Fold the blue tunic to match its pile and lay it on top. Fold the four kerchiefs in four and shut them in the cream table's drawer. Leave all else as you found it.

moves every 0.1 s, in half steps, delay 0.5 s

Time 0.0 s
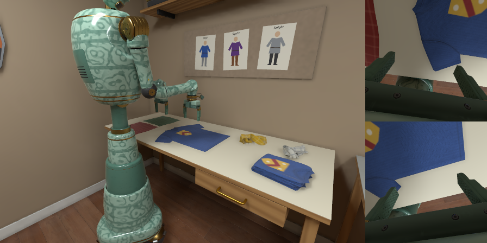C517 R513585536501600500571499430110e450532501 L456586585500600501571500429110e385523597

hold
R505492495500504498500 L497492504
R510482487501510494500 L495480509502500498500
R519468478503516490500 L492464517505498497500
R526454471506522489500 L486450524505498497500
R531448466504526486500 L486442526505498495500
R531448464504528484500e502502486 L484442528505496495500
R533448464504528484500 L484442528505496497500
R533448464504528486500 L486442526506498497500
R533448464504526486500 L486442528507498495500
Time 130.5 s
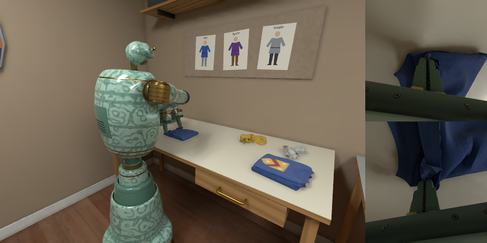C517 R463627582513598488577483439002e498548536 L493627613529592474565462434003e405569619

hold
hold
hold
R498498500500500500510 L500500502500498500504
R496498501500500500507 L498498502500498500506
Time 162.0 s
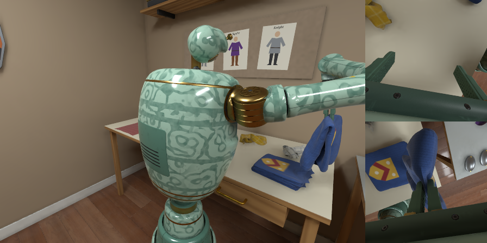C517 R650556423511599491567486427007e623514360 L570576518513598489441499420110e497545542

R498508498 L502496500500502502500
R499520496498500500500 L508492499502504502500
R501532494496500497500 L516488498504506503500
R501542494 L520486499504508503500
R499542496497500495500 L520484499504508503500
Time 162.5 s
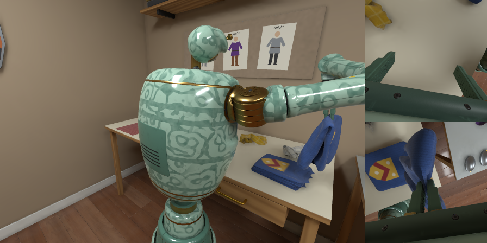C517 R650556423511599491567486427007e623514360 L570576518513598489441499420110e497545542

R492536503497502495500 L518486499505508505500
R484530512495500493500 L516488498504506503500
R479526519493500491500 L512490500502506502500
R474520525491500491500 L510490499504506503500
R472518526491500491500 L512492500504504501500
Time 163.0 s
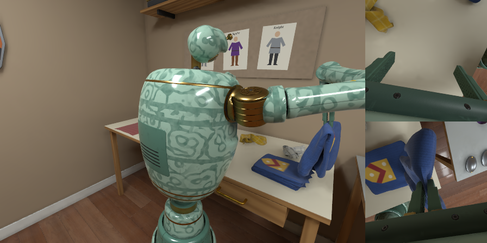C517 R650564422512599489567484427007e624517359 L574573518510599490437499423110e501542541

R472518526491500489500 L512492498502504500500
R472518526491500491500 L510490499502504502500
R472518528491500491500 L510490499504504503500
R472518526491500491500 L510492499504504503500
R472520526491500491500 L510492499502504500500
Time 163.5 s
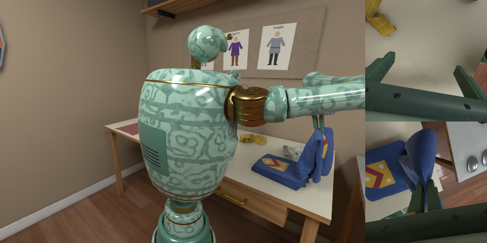C517 R645572427519597483565474429007e625519364 L578570518507600493432499427110e507538538

R474522527491500489500 L508492499502504500500
R474524525491500489500 L506494499502504500500
R474522525491500491500 L506494499502504502500
R474522525491500491500 L508494499
R474524525491500489500 L508494499502502500500
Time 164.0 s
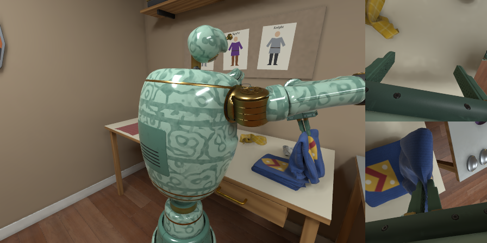C517 R637578435529592474562461431007e626517379 L582568518504600495429500430110e512535536

R476524525491500489500 L506494499502504500500
R476522525491498489500 L506494499
R475524523491498491500 L506494499502502500500
R475528523491500491500e484518554 L508494499502504502500
R477530521491500489500 L508494499502504502500
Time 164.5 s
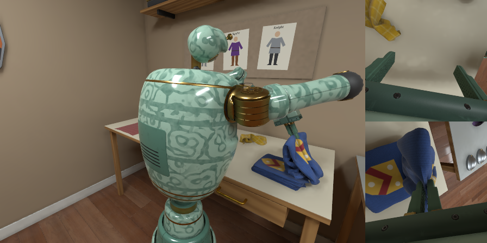C517 R630584442537587467557450435007e625517391 L584567518503600496427499432110e514534534

R481530522491500489500 L508492499
R479530521491500489500 L506492499502502500500
R479530519491500491500 L506494499502504500500
R479530519491500491500 L508494499502504502500
R479528519491500489500 L508492499502504502500
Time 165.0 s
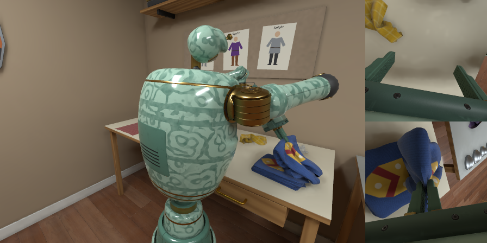C517 R623592449546578459551438441007e620520409 L587565518501600498425499434110e518532532

R482524516493498491500 L506494499
R488516510497498495500 L504496499502502500500
R493508505498500498500
hold
hold
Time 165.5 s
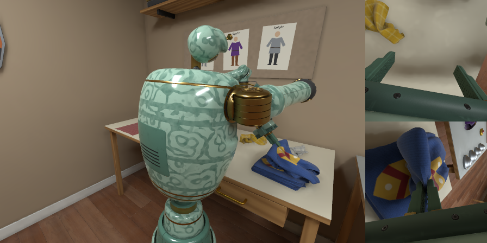C517 R618600454553570452545429446007e614524421 L589564518500600499423499436110e520530530

hold
hold
hold
hold
hold
hold
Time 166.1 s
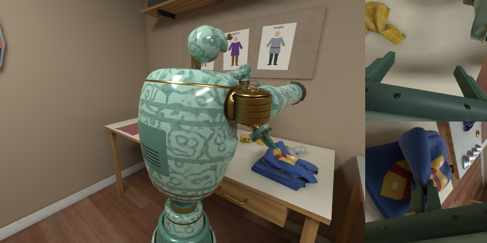C517 R616604456556567451543426448007e609528428 L590563518499600500422499437110e522529529

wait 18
R498506502498500498500 L509500493500502498500
R493514507497500495500 L518500484498506498500
R490522511493500491500 L530502474496508497500
R488528512491500489500 L539502467497510495500
R486530512491498489500 L543504464497510494500e536512463
R486530514491498491500 L545502464497510494500e534514458
R486528514491500491500 L543502466497512494500
R486526514493500491500 L543504464497512494500
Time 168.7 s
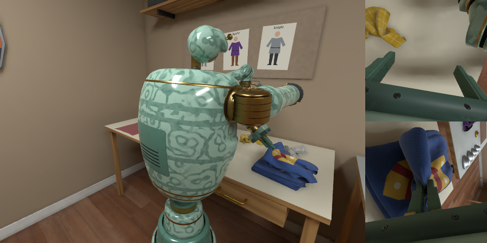C517 R615607458558563449540423450007e606530431 L594563515501600498420500440110e525530526

R486520514495498493500e474536514 L543502466497510494500
R486516512495498493500e479536507 L545502464497510494500
R488516512497500495500e477532509 L545502464499512492500
R488514512497500495500e477530509 L543502466499512492500
R488510510 L534502474499508494500
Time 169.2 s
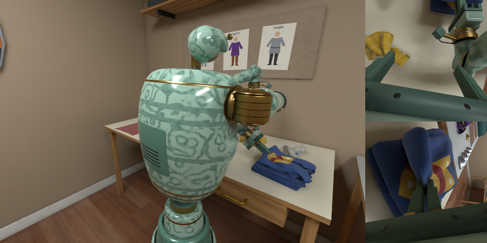C517 R612614461563554444533416457007e598538439 L605564506505600495414501449110e533532517

R491508507498500498500 L525500481499506496500
L514498490
hold
hold
R498500500
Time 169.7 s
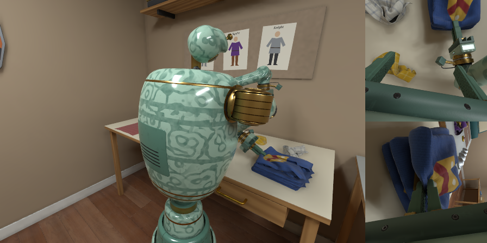C517 R609619465566548442529413461007e591548442 L617566497509599491410505458110e541530502

hold
R498500500500500500505
hold
R498500500502500500505
R498500500
R498502502500500500507
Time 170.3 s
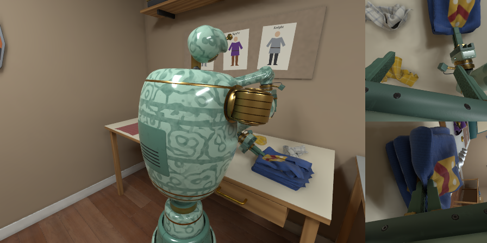C517 R608620465566547442528412461007e589549443 L619566495510599491409506459110e543528497

hold
R500504500502500500500 L500500500
hold
hold
R493498507
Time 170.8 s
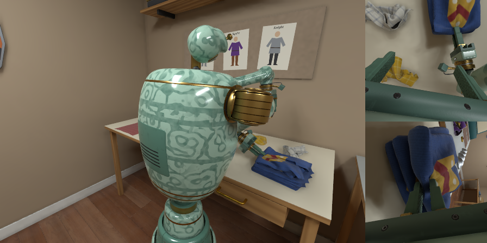C517 R608619465567547442528412461020e588549443 L619566495511599491409506459110e543528497

R484494516502500502503
R476488525503500505500
R472484528505500505503
R479482521507498511500
R488482512508494517500
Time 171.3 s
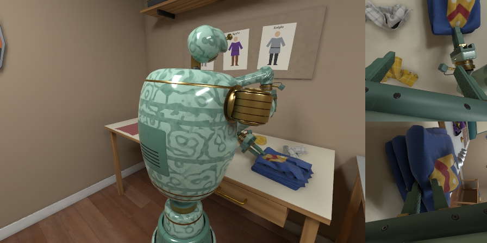C517 R608619465567547442528412461021e588549443 L619566495511599491409506459110e543528497

R498482500507492521500
R501480492509492525503
R501480490511490526500
R501480490511490526500
R501480490509492525500e551490457
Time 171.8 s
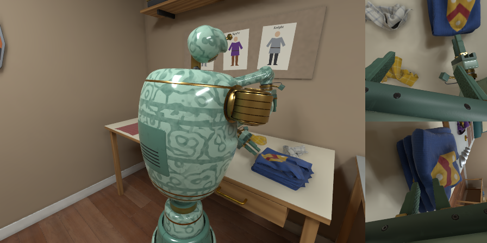C517 R602616472564554445535416458025e587545445 L619566495511599491409506459110e543528497

R501478492508492527500
R501480492509490525500
R501480492509490523503
R499484492507492521500
R501488494504496515500
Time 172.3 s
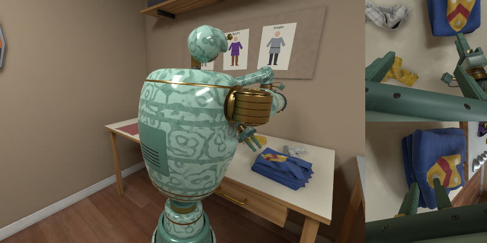C517 R602610470553573456557431455028e602538435 L619566495511599491409506459110e543528497

R501492496501498508500
hold
R498500500500500500500
hold
hold
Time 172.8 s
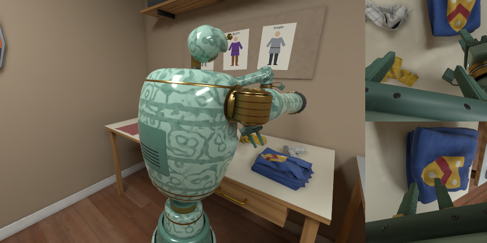C517 R603605468539586467574449456031e612537424 L619566495511599491409506459110e543528497

hold
R505498495502494502500
R512496488501488506503
R517496480500482512500
R522496475502476514505
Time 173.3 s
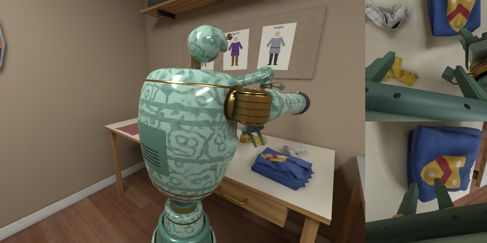C517 R603605468537587467576451456031e612537424 L619566495510599491409506459110e543528497

R522496473502474516500e529524439
R522496473502474516500
R524496473502474516500
R522496473502474516505
R520496473502474514500
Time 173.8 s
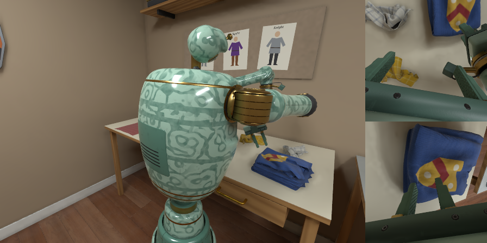C517 R606604465534590472583457465036e615538418 L619566495511599491409506459110e543528497

R522494473502474514500
R522494473500474516500
R522496473500474516504
R522496475502474516500
R520498475502474516500
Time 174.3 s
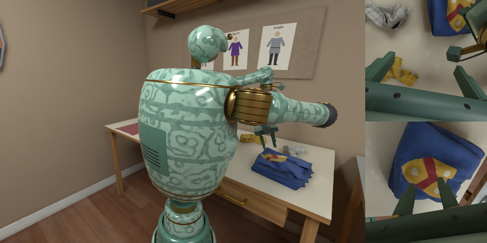C517 R613603457525595482596472489041e623545399 L619566495511599491409506459110e543528497

R522500475502472512500
R524504475503470508505
R524508475505470509500e494526457
R523508477505472509500
R525508477503472506500
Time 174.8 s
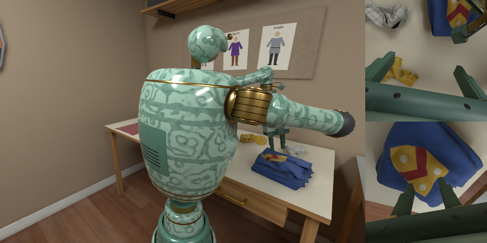C517 R619602450515598488598486511045e624548388 L619566495511599491409506459110e543528497

R523508477503470506504
R523508477503470508500
R523508477505470509500
R523510477505470507500
R521514477503472506500
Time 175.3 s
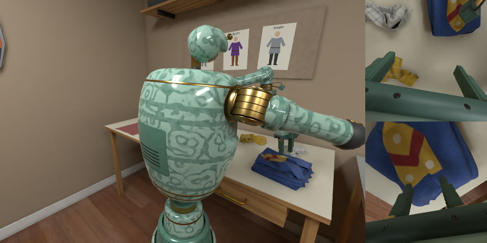C517 R625604444508600495592494538050e624553376 L619566495510599491409506459110e543528497

R514530484501480506500
R510546489502490502503
R505548495
R503538496
R498520500500500500497
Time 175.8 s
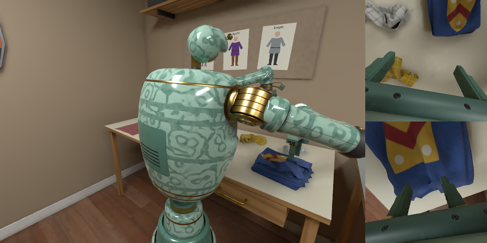C517 R633607437501600500577499564054e622556366 L619566495511599491409506459110e543528497

R498506500
hold
hold
hold
hold
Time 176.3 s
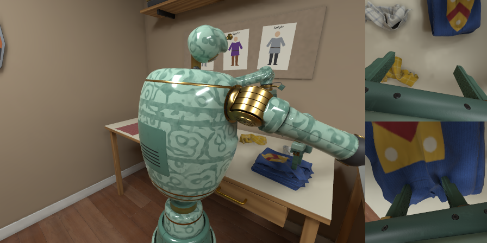C517 R634617435500600500574500568055e620561364 L619566495510599491409506459110e543528497

R500498500500500500503
R500500500
R498502500500500500497
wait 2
R500502500
hold
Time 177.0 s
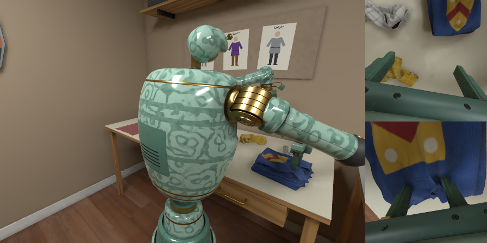C517 R634618435500600500574500568057e620561365 L619566495510599491409506459110e543528497

hold
R498500500500500500503
hold
R500502500
hold
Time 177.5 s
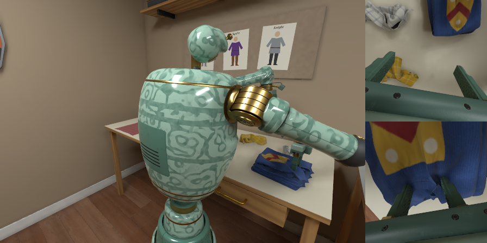C517 R634618435500600500574500568054e619561365 L619566495510599491409506459110e543528497

R500502500500500500505
R502500502
R502500502500500500505
R503500505
R503500505500500500507
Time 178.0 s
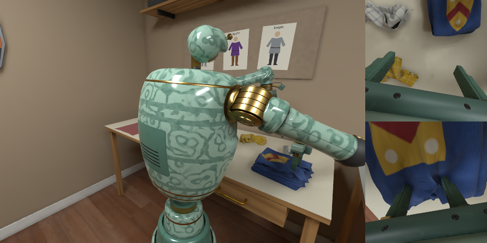C517 R634619435500600500574500568057e619561365 L619566495510599491409506459110e543528497

R503500505
R504502503500500498505
R504502503
R503502505500500500504
hold
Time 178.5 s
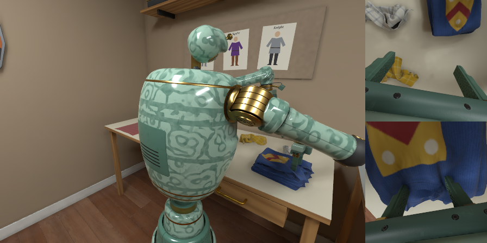C517 R635619436499600500574500568074e620562366 L619566495510599491409506459110e543528497

R502500502
hold
R500502502
hold
R500500500
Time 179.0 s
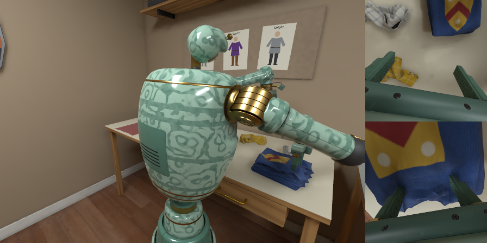C517 R636619437500600500574500568082e620562367 L619566495510599491409506459110e543528497

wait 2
R500484500
R500466500500500500503
R494454497500506500500
R488450496500514500500
R483458494500522498500
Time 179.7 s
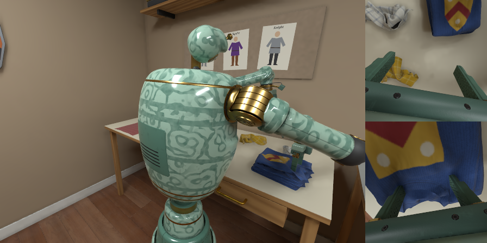C517 R636619438500600500574500568082e620562368 L619566495511599491409506459110e543528497

R479470493500530500503
R477474493500532500500
R475474494500532500500
R475474492500532502500
R477472493500532502504
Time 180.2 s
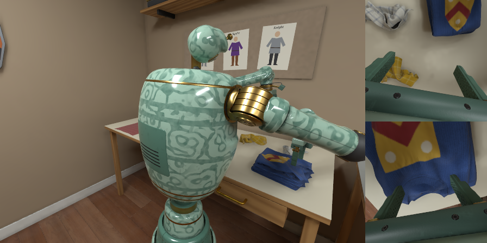C517 R635610437500600500577500564085e621558366 L619566495510599491409506459110e543528497

R477474493500532500500
R477474493500532500500
R475474492500532500500
R475476492498532500503
R477474493498532502500
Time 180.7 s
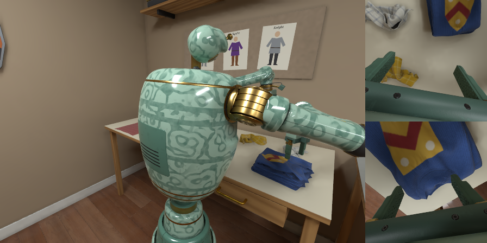C517 R628602435500600501594500535093e623551363 L619566495510599491409506459110e543528497

R477474493500532502500
R477474493500532500500
R475474492500532500504
R475474492500532500500
R477476493500530500500
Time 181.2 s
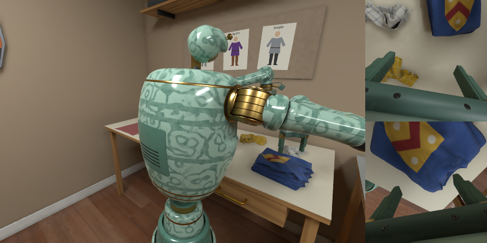C517 R623596433501600500600499508095e623547361 L619566495510599491409506459110e543528497

R483480494500524500500
R486484496500518502500
R492492499500510502500
R496498499
hold
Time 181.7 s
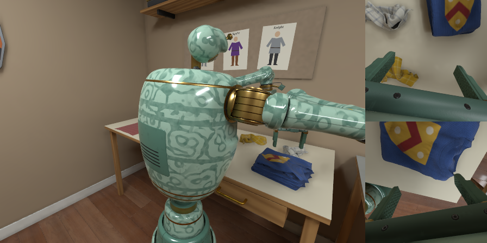C517 R616589432501600500597499477099e624541360 L619566495510599491409506459110e543528497

hold
R505510509500506500493
R509522519500514500478
R512536528500522500500
R517546537500528500485
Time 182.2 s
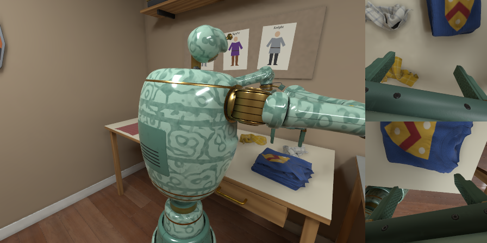C517 R613586431500600500593500464099e624538360 L619566495510599491409506459110e543528497

R518550541500530498500
R518550541500530498485
R519552539500530500500e497536536
R517554537500530500497
R512558528500520498500
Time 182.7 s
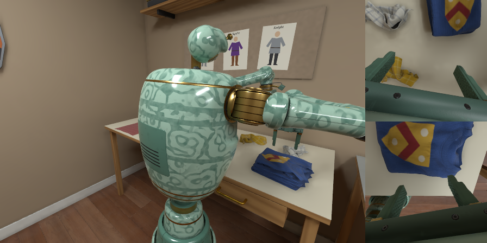C517 R616592436500600500588500452064e625541363 L619566495510599491409506459110e543528497

R508562517502510498500
R503554508
R502538502
R500520500500500500500
hold
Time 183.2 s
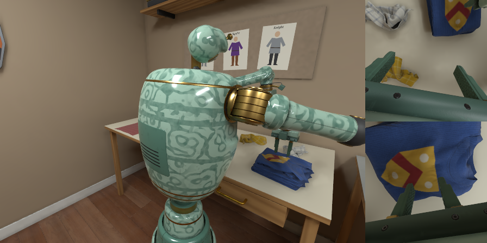C517 R621608447500600499571499429045e624551375 L620566495510599491409506459110e543528497

R498500500
hold
hold
R500504500
R500506500
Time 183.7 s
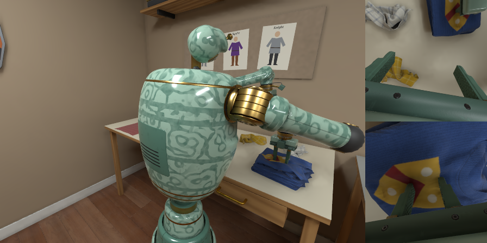C517 R622617448500600499569500428044e623556376 L619566495511599491409506459110e543528497

R498508500
R498508500
R498508498
R500508498
hold
R498506500
